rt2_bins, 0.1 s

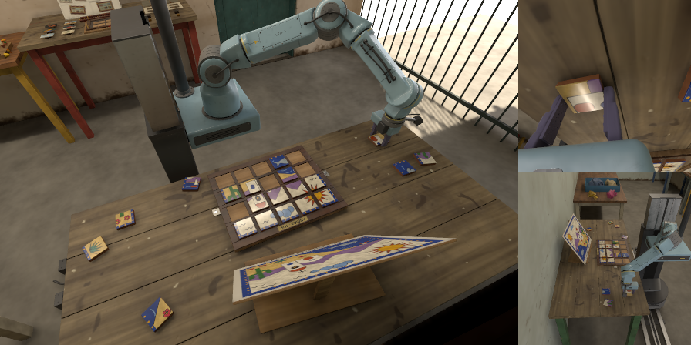R 535 -408 15, -1 -1 -100, -3 -100 1, 51. Base. Camera -113 -899 656, 22 63 -75, 93 -37 -4

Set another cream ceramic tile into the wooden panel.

0 126 128 135 128 128 128 90 128 128 128
